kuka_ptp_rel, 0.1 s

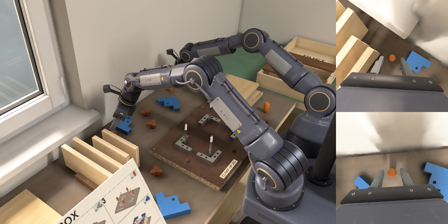R joints 3 67 4 47 -31 42 12, 757 -222 39, 44 0 -90, 0 -100 1, 47. L joints -16 60 -24 59 -19 43 45, 711 219 88, 38 22 -90, 50 -87 0, 47. Torso joints 462. Base. Camera -67 907 908, 48 -64 -60, -80 -60 1

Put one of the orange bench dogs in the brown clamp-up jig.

R: PTP_REL {A1 0.08, A2 0.01, A3 -0.03, A4 0.16, A5 -0.03, A6 -0.20, A7 0.01}
